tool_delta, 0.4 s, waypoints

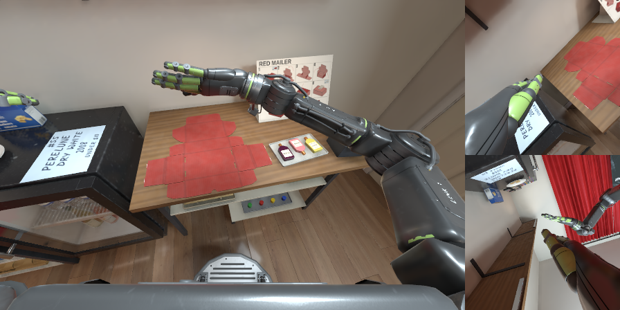R -93 135 415, -59 -49 64, -79 20 -58, 28, tips 56 104 74, 26 141 101, 5 154 102, -18 145 97, -40 122 87. L -433 203 207, 0 100 0, 0 0 -100, 28, tips 55 -104 74, 26 -141 101, 4 -153 102, -18 -144 97, -40 -123 85. Base. Head 0 50. Camera 1377, 0 77 64, 100 0 0

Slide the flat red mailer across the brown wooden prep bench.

R661418435557585562501t500500500i500502497m500500500r500499501l500502497 L500500500500500500501t501501500i500497496m501500500r500500501l500499498 B500500500
